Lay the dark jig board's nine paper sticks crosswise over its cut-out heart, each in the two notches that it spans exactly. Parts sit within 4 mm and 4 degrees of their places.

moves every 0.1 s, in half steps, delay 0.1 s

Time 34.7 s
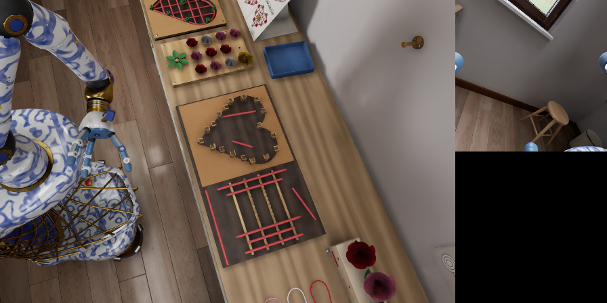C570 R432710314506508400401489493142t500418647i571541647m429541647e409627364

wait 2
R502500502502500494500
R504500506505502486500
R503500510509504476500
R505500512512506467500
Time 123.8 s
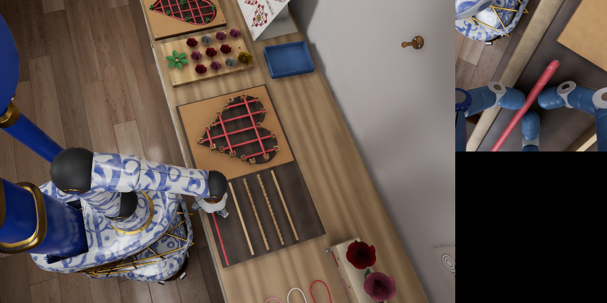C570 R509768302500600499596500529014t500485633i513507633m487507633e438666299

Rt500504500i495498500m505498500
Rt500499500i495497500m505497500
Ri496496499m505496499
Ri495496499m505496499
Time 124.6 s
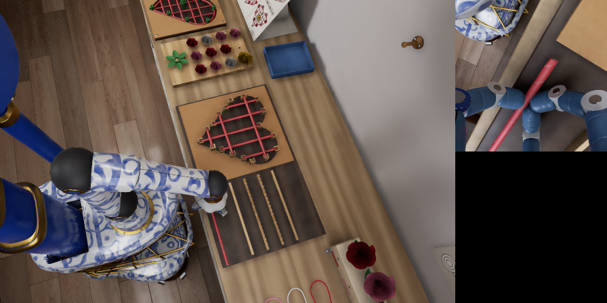C570 R509768302500600499596500529005t500485633i507504633m493504633e438666299

R500486500t500505497m505497496
R500472502t500505498i496497497
R501460508
R508454527
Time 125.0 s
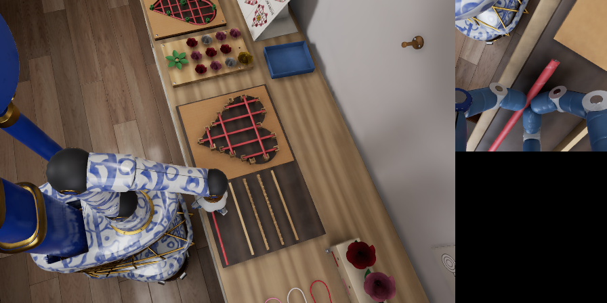C570 R509764303501600499596500529004t500486632i507505632m494505633e436666299

R515452553
R520460578502500500500
R525476598
R528488609
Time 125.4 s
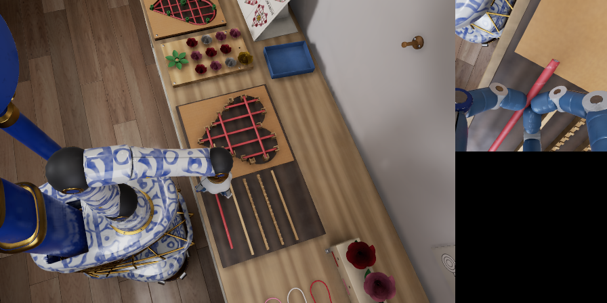C570 R513754316501600500596499529004t500486633i507505632m494505633e436666299

R529496615
R527500614
R529500615
R529500615504500499500
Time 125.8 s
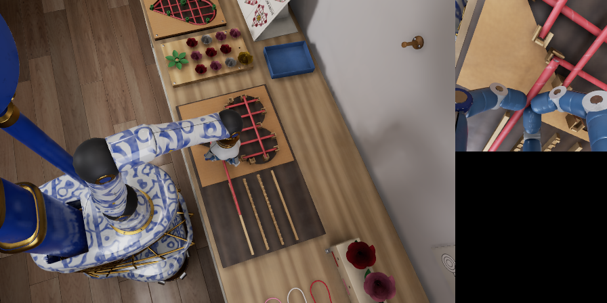C570 R520753345500600500596500529004t500486633i507505633m494505633e452667307

R529502613
R529502613
R529502613
R526504606504498498500
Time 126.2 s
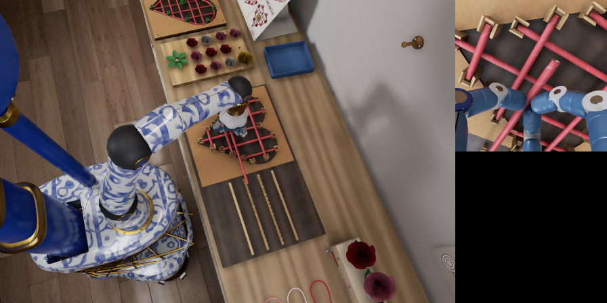C570 R525753367500600501596500529004t500486633i506505633m494505633e463671314

R524506590
R516512564
R511522535
R504522516
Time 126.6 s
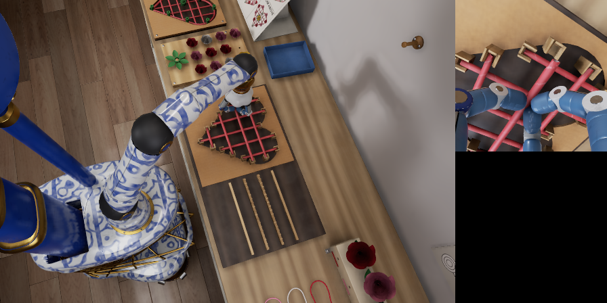C570 R529756385501600502595499530004t500486633i506505633m494505633e474678326

R502516504502500500500
R500510498
hold
R500500500
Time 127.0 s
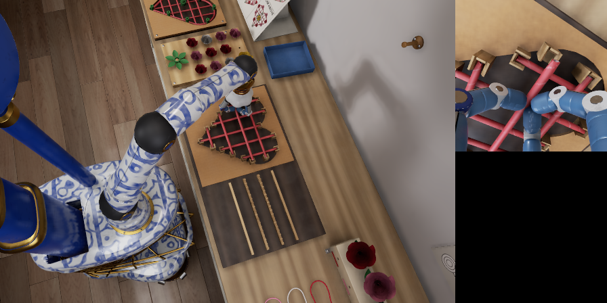C570 R529758385501600502595499530004t500486633i506505633m494505633e474678326

hold
hold
R500506500500498500500
R498514500
R498518500
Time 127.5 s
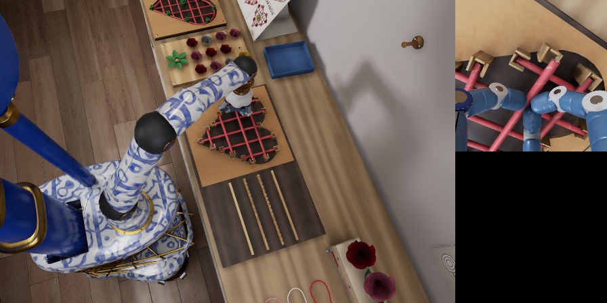C570 R529760385501600502595499531004t500486633i506505633m494505633e475679327

R500518500
R500514500
R500510500
hold
